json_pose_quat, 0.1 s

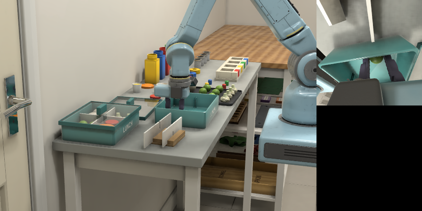R 439 146 37, -1 1 -100, 100 -2 -1, 30. Base. Camera 54 1686 516, 27 -92 -28, -96 -28 0
{"arm": {"position": [0.439, 0.146, 0.037], "rotation": [0.006, -0.714, -0.700, 0.002], "gripper": 0.030}, "base": [0.000, 0.000, 0.000]}

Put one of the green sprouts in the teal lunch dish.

{"arm": {"position": [0.439, 0.146, 0.027], "rotation": [0.005, -0.715, -0.700, 0.001]}}
